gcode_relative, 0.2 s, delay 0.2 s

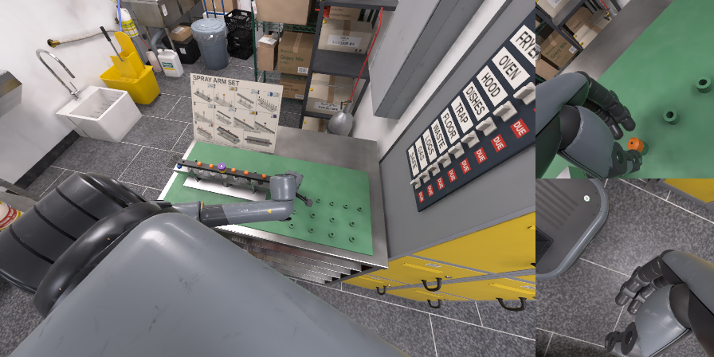R 13 -337 701, -78 0 -62, 62 1 -78, 32, tips 17 23 124, 26 71 125, 6 71 124, -15 71 121. L 487 141 933, 1 1 -100, -99 -11 -1, 22, tips 16 -28 123, 25 -66 125, 6 -66 124, -13 -40 66. Base. Head 31 57. Camera 110 36 1619, 46 27 -84, 51 -86 0

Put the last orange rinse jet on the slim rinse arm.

T1 G91 G1 X0.0 Y0.0 Z0.0 A0.0 B0.0 C0.0 S31.1
T2 G91 G1 X-0.2 Y0.4 Z-0.8 A0.0 B0.0 C0.0 S10.2
T2 M100 (thumb) 0.0 1.9 -0.4
T2 M100 (index) 0.1 1.6 -0.4
T2 M100 (middle) 0.0 0.5 -0.5
